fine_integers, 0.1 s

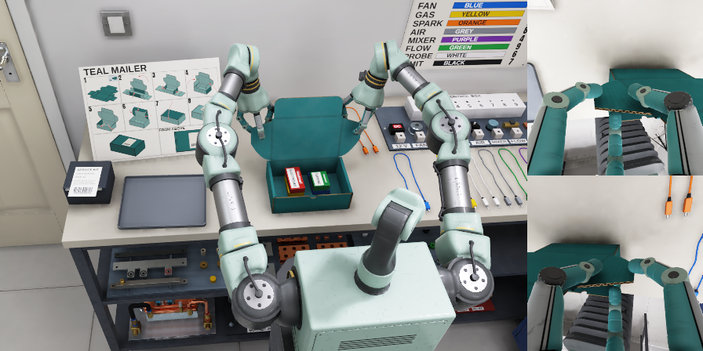R 639 -143 1002, -5 21 -98, -55 -82 -15, 40, tips 0 -28 147, 24 14 147, -24 14 146. L 640 141 1000, -6 -21 -98, 57 -81 14, 39, tips 0 28 147, 24 -14 147, -24 -14 146. Base. Camera -453 302 1977, 68 -11 -73, -12 -99 4
63929,-14253,100187,-28217,8407,1561,3960,0,-2778,14661,2424,1389,14672,-2396,1386,14633,64011,14127,100007,28164,8721,-1773,3913,0,2786,14654,2391,-1363,14668,-2371,-1358,14648,0,0,0

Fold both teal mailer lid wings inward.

63927,-14261,100211,-28217,8406,1552,3961,0,-2762,14637,2413,1380,14660,-2342,1338,14662,63860,14048,99930,28160,8714,-1766,3955,0,2811,14662,2375,-1387,14646,-2351,-1368,14637,-9,1,0
